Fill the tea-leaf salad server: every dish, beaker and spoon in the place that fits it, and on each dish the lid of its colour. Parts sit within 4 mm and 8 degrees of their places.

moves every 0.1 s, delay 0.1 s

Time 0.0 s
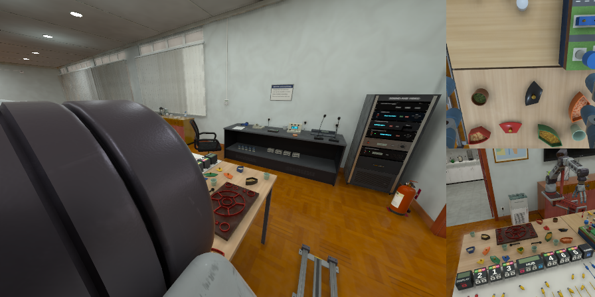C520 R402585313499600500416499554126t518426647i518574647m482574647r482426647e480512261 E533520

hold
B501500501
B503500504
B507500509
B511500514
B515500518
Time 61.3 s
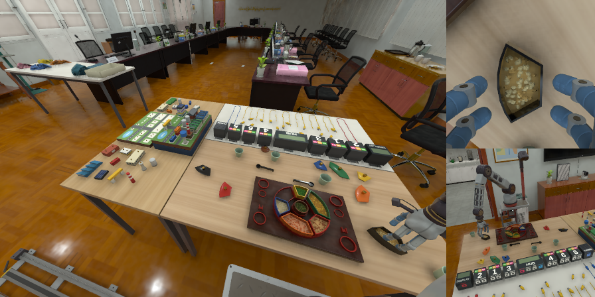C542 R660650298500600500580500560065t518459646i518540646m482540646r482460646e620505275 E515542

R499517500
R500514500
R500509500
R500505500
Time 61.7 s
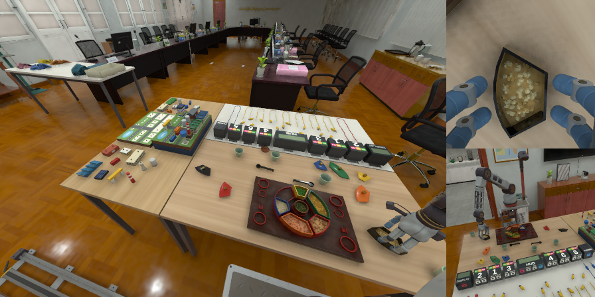C542 R660656299500600500580500560065t518459646i518540646m482540646r482460646e623510277 E515542

R500502500
hold
hold
R500501500t500504500i500496500m500497500r500504500
Rt500507500i500493500m500495500r500507500
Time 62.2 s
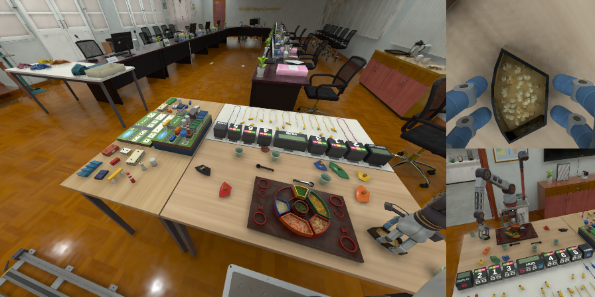C542 R660658299500600500580500560065t518459646i518540646m482540646r482460646e623511277 E515542

R500501500t500510500i500494500r500510500
Rt500505500i500495500m500495500r500505500
Rt500499500i500499500m500495500r500505500
R500499500t500502500i500496500m500496500
R497494502499502501500t500508498i500489498m500490498r500510498
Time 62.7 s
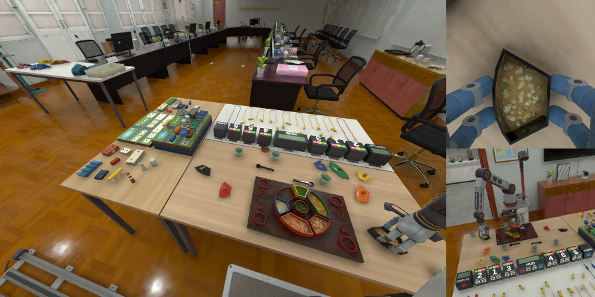C542 R660658299500600500580499560053t518466647i518536647m482535646r482466647e623511278 E515542

R491486505499505500500t500513498i500483497m500484497r500517496
R478473512500512500500t500512497i500482496m500482496r500518495
R465464518500519500500
R453466525500526500500r500517496
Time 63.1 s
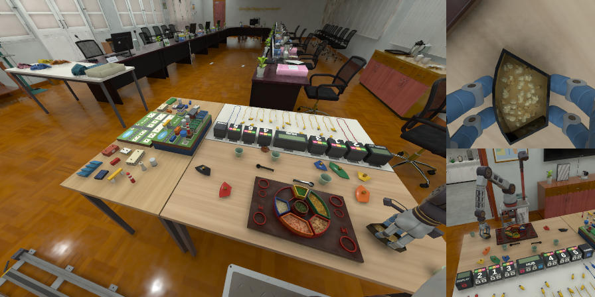C542 R655652301500600500585500552050t518468646i518534646m482534646r482468646e618506278 E515542

R446475528500530500500
R443486530500532500500
R442495530500532500500
R442499530500532500500
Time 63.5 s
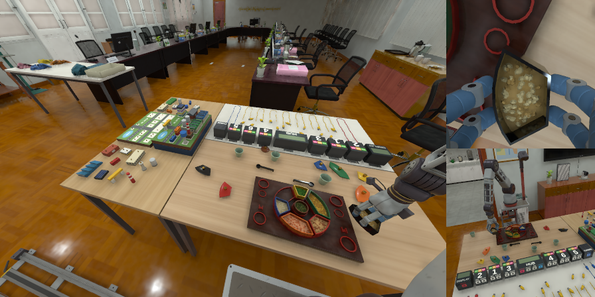C542 R633641313501600500599499513050t519468646i518534646m482534646r482468646e601494284 E515542

R443500530500533501500
R443500530500533501500
R443500530500533500500
R442500530501532500500
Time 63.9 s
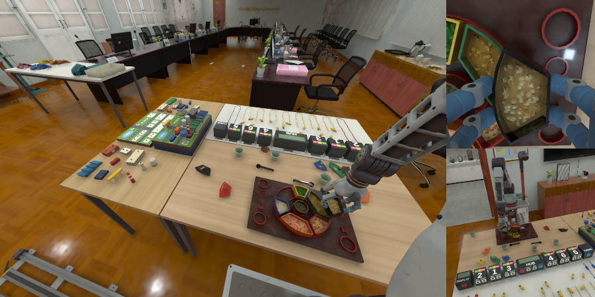C542 R608641326500600499594500465050t519468646i518534646m482534646r482468646e586493293 E515542

R443500530501532500500
R447500527500530500500
R453502524500527501500
R466505518501520501500
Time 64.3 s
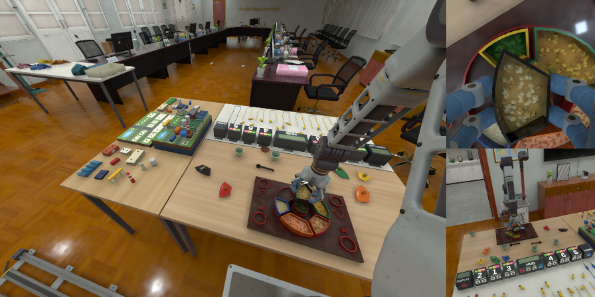C542 R584641339501600499568499427050t519468646i518534646m482534646r482468646e570493301 E515542

R479508511500512500500
R491506505500506500500
hold
hold
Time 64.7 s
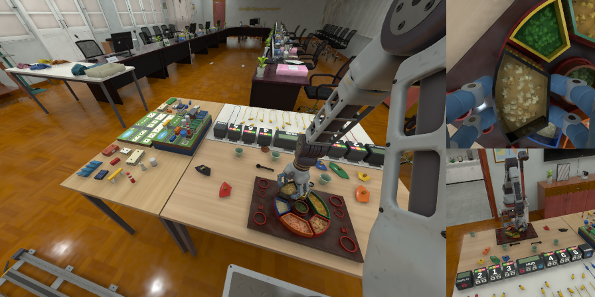C542 R573643344500600499552499414050t519468646i518534646m482534646r482468646e564495306 E515542

hold
R500500501
R500503501
R500509501
